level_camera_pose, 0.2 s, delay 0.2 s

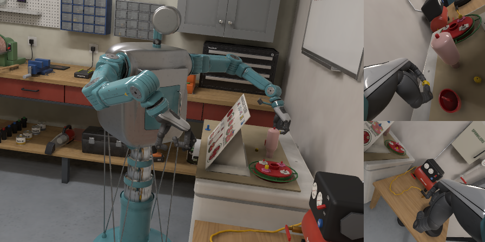R 22 421 1051, 0 100 0, 99 0 11, 26, tips 16 18 107, 16 75 108, 6 44 74. L 559 580 1828, 0 100 0, -57 0 82, 4, tips 18 -32 107, 18 -58 109, 7 -45 63. Base. Camera 682, 3 29 96, 99 -10 0
R505605513500600500599500511026t500500500i500500500m500500500 L640645707500600500443500582004t500500500i500500500m500500500 B500500500

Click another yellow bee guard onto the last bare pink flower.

L644640684500600500462500592000t500491495i502511494
